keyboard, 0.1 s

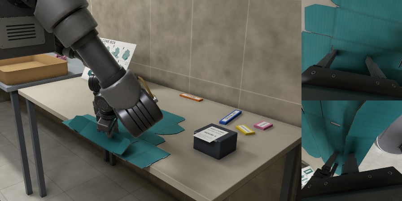R -159 528 1094, -7 88 46, -31 42 -85, 0. L -181 557 1223, 11 99 10, 68 0 -73, 90. Base. Camera 1353, 0 34 94, 100 0 0

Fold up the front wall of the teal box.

-
